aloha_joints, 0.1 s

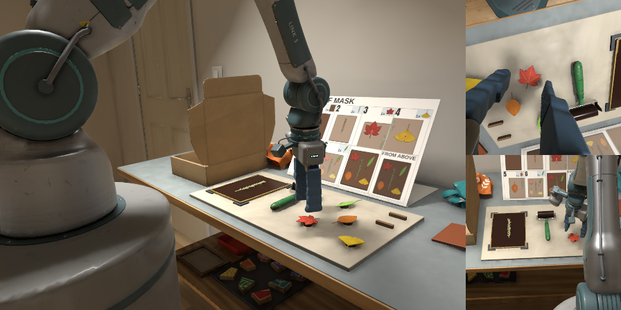R joints 20 43 111 14 23 16, 529 -157 870, 8 7 -99, 74 66 11, 58. Torso joints 243. Base. Camera -198 -444 1176, 81 54 -25, 54 -84 -6
[0.349, 0.754, 1.936, 0.238, 0.405, 0.281, 0.64, 0.243, 0.000, 0.000, 0.000]

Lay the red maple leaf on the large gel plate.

[0.347, 0.774, 1.942, 0.253, 0.381, 0.267, 0.64, 0.243, 0.000, 0.000, 0.000]
